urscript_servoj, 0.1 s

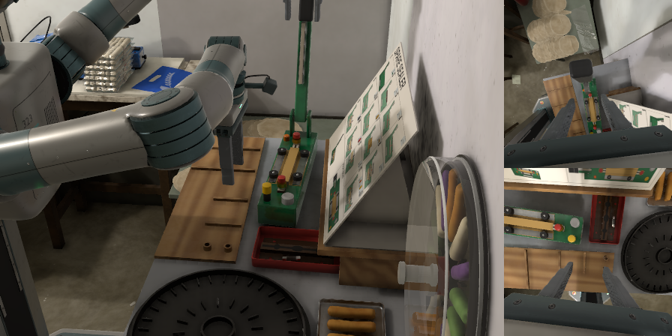R joints 108 11 -95 104 -74 84 -82, 511 47 174, 1 0 -100, -12 -99 0, 70. L joints 130 43 -111 67 -66 108 -75, 644 419 389, 0 0 -100, 99 -12 0, 60. Torso joints 663. Base. Camera 689 -1047 870, -10 84 -53, 99 10 -3
servoj([1.8823, 0.1975, -1.6578, 1.8078, -1.2910, 1.4730, -1.4327]) # right
rq_move(116) # right
servoj([2.2732, 0.7477, -1.9456, 1.1671, -1.1604, 1.8782, -1.3059]) # left
rq_move(135) # left
set_torso([0.663])
set_base([0.000, 0.000, 0.0000])

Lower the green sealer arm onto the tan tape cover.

servoj([1.9257, 0.2889, -1.6208, 2.0187, -1.2436, 1.4732, -1.3117]) # right
servoj([2.2659, 0.7607, -1.9504, 1.0891, -1.1933, 1.9000, -1.3966]) # left
